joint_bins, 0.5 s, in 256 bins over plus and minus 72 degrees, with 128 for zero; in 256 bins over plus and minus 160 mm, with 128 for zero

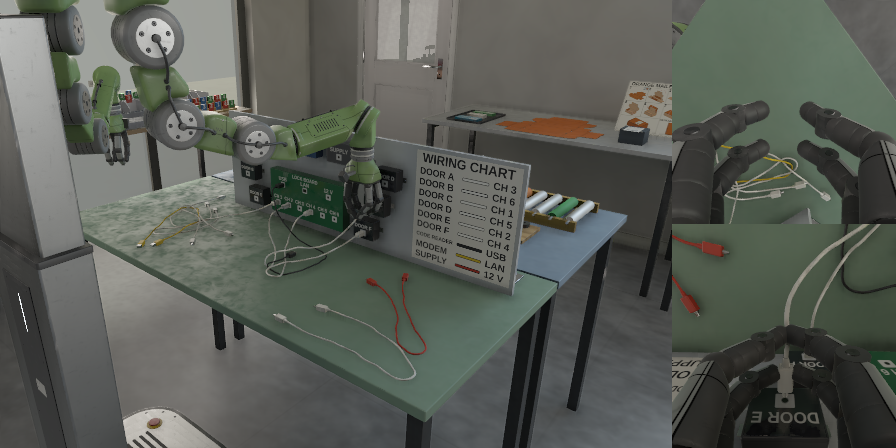R joints 17 11 47 42 42 -121 -68, 569 -344 145, 3 0 -100, -4 100 0, 0, tips 18 -3 147, 18 7 148, -18 13 145, -18 -11 145. L joints 49 -4 42 80 74 -163 -111, 352 503 186, 0 0 -100, 72 70 0, 24, tips 19 20 147, 18 -20 147, -18 -20 146, -18 20 146. Torso joints 820. Base. Camera -519 -1181 665, 71 60 -37, 65 -76 0

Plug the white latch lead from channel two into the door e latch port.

128 132 125 125 128 130 128 0 128 128 128 128 128 128 128 128 128 128 128 128 128 128 128 128 128 128 128 48 128 128 128 128 128 128 128 128 128 128 128 128 128 128 128 128
